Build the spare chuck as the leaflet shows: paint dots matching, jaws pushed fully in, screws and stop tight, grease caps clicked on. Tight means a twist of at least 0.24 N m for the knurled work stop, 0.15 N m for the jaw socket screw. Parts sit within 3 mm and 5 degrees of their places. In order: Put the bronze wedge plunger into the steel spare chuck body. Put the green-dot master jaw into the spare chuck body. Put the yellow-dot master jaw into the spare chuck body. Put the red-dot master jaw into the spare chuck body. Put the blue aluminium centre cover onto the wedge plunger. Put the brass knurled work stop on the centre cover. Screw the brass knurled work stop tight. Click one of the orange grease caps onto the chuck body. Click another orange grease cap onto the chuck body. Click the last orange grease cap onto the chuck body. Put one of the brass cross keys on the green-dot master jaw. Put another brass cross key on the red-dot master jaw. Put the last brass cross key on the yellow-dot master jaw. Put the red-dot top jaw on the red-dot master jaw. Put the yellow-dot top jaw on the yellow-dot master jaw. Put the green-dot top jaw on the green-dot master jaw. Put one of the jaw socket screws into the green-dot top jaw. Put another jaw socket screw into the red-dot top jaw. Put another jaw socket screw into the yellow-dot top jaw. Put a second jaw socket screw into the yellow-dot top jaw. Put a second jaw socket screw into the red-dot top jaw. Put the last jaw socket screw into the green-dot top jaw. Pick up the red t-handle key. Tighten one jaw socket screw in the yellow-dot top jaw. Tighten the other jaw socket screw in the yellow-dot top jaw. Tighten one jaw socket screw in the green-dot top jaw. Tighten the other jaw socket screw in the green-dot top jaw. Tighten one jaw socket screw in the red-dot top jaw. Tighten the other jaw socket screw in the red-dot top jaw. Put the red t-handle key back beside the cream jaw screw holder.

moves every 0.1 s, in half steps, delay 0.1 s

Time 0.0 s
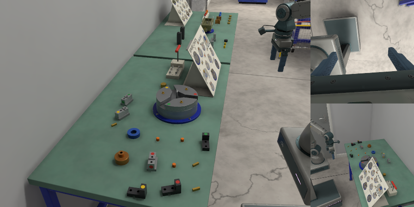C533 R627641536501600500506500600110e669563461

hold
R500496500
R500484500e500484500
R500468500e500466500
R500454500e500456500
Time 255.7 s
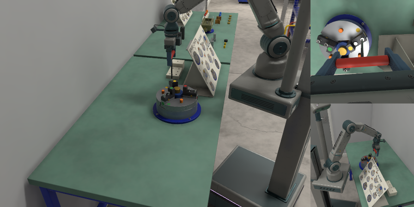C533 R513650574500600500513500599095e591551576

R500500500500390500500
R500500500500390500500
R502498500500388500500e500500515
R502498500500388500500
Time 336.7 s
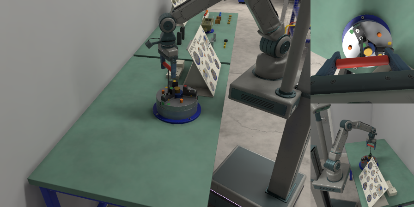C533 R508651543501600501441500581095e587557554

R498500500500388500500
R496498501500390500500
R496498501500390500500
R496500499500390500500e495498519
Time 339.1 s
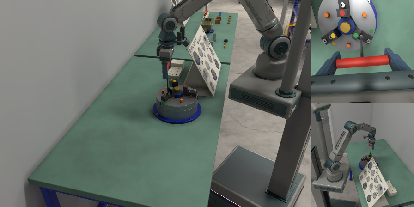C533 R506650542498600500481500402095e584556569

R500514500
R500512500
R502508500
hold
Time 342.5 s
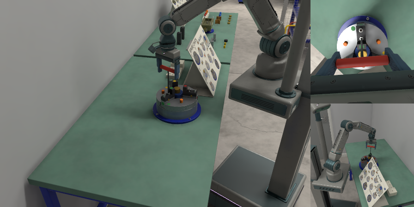C533 R508653543502600501444500583095e586558552

R502500499500604502500
R502500499500604502500e508508469
R500500498500604500500
R501500496500604500500
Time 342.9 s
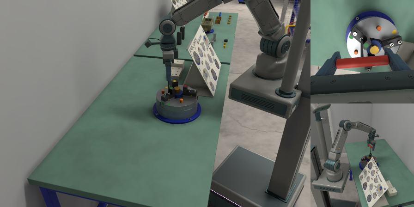C533 R508654543501600500519500598095e588560546

R500500498500606500500
R500500498500606502500
R499500498500604500500e504514466
R499500498500604500500
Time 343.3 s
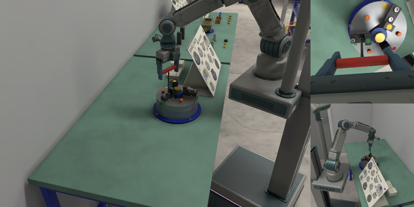C533 R508654542501600499584500555095e589562540

R497500497500604502500
R497500497500604502500
R496500499500604502500e505520462
R496500499500606502500
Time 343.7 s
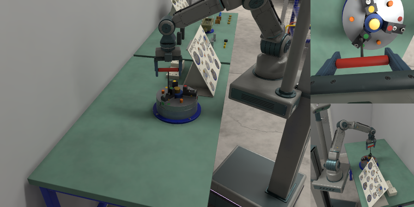C533 R508654542501600499598499479095e590566532

R496498499501596502500
R498490500501544502500
R500480500500486502500
R501484502500436502500
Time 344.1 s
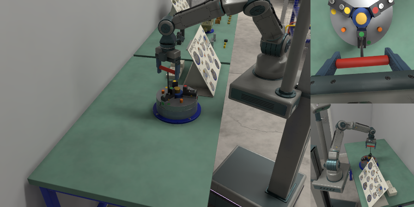C533 R508653541500600499575500434095e591568528

R502494500500406500500
R502500500500392500500e497484530
R504500501500390500500
R506500501500390500500
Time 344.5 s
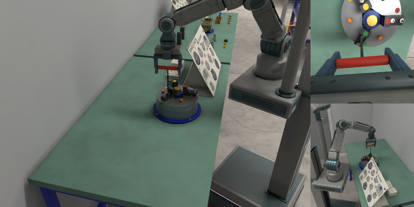C533 R508651542500600499600500502095e591563536

R503498503500390500500
R503498505500390498500
R501500504500390498500e493490527
R499500504500390500500
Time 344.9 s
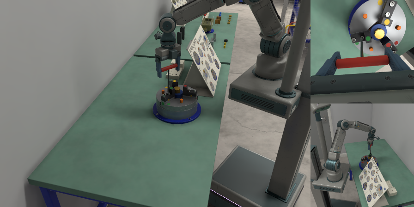C533 R509651542502600499566500575095e589560544

R500500502500390500500
R501498504500390500500
R499498504500390500500e496494526
R499500504500390500500
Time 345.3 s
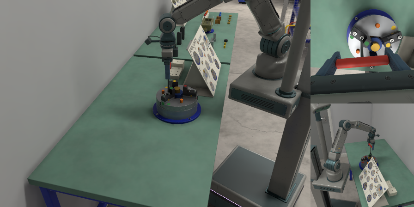C533 R508651543502600500489500599095e588558550

R498500501500390500500
R497498503500390500500
R498498501500390500500e495496521
R496500499500390500500
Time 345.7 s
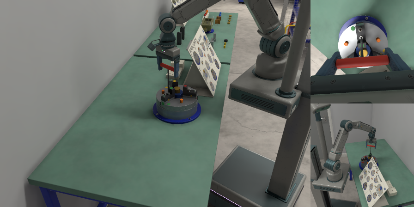C533 R508651543501600502419500558095e587557556

R496500499500390500500
R496498501500390500500
R498498500500390500500e497498522
R499500496500390500500
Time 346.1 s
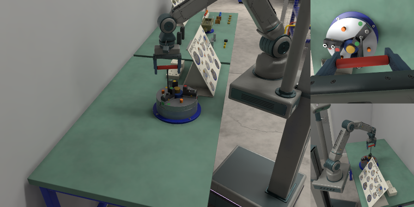C533 R507651543500600502401500489095e585556560

R499500496500388500500
R499498498498388500500
R500498498498396500500e497500522
R500502498500422500500
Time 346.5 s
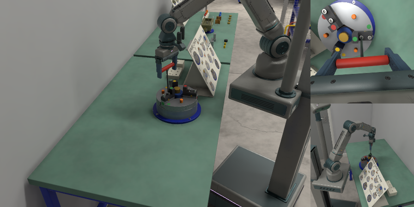C533 R507651542499600501451500413095e584556566

R500506498500450500500
R500510500500476500500
R500514502
R502510499
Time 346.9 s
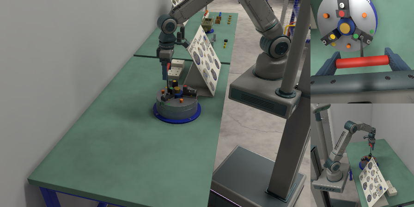C533 R506652542499600500481500402095e583557568

R502508499500500500500
hold
R500508500
hold
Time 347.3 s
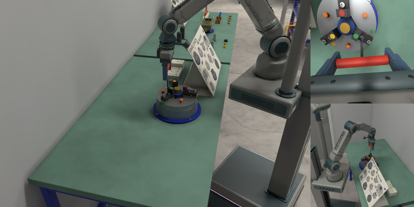C533 R507652542498600501481500402095e583557568

R500498500
R500488500
R502486500
hold
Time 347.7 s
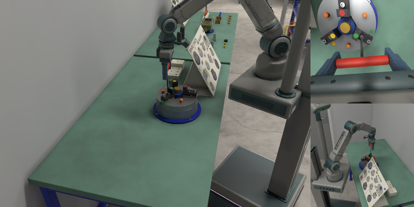C533 R506651542499600500481500402095e584556568

R500498500
hold
hold
hold
R502504500
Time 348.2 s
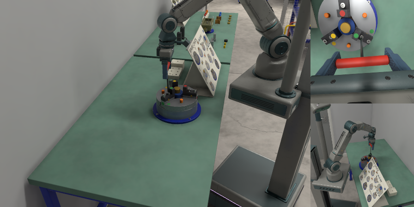C533 R507651542499600500481500402095e584556568

R502510499
R502512499
R500512500
hold
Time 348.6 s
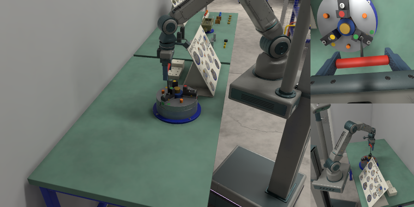C533 R507653542499600500481500402095e583557568

hold
hold
R500502502500514502500
R500504502500536502500
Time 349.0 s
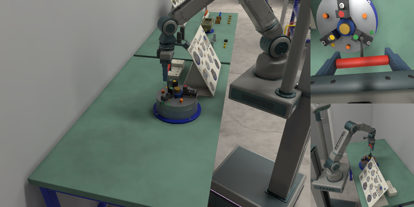C533 R507653542499600500480500402095e583557568

R500502502500564500500
R500502502500590500500
R500502502500602500500e506500468
R501502502500602500500
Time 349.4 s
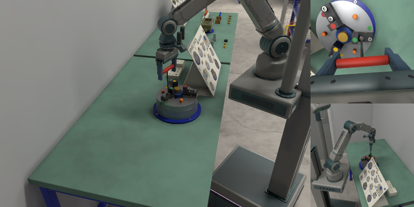C533 R507653543499600501432500427095e584557565

R501502502500602500500
R501502502500604500500
R501502502500604500500
R502502500500602500500e507504471
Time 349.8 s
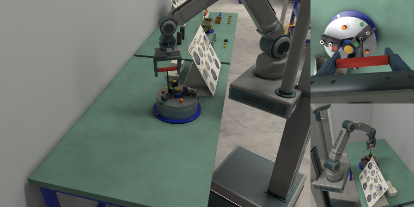C533 R507654543500600501400500496095e585557560

R504502501500602500500
R504500499501604502500
R502500499500604500500
R502500499500602500500
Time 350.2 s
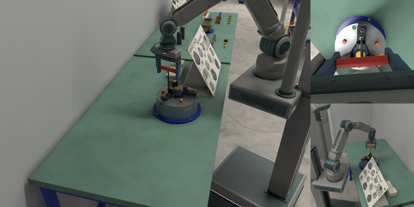C533 R508654543501600501433500574095e587558553

R502500499500602500500e505506470
R502500499500604502500
R503500497500604502500
R501500496500602500500
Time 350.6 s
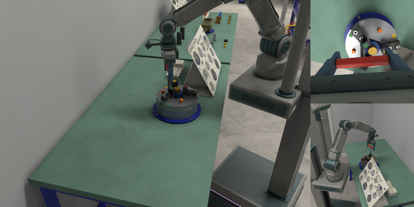C533 R509654543501600500505500600095e588559547

R499500496500602500500e503510470
R499500496500604500500
R499500496500604502500
R499500498500602502500e506512468
